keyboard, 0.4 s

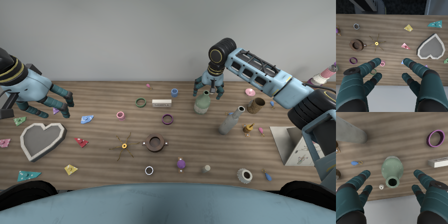R 180 534 409, 0 100 0, -98 0 18, 90, tips 19 -53 131, 19 53 131, -19 53 131, -19 -53 131. L -320 356 213, 0 100 0, -100 0 0, 45, tips 19 31 131, 19 -30 131, -19 -30 131, -19 30 131. Base. Head 0 60. Camera 685, 0 87 50, 100 0 0

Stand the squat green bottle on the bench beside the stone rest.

R> a1 f55 w1 L> x1
